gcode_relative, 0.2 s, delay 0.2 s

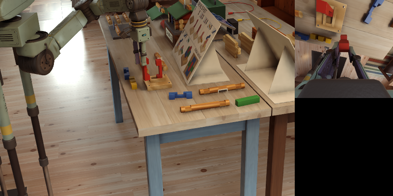R 650 79 156, 1 0 -100, 56 -83 1, 23. Base. Camera 969 -1643 852, -16 88 -45, 99 14 -7

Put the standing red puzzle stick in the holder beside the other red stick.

G91 G1 X10.5 Y23.7 Z-12.1 A-0.2 B0.1 C-3.7 S15.7
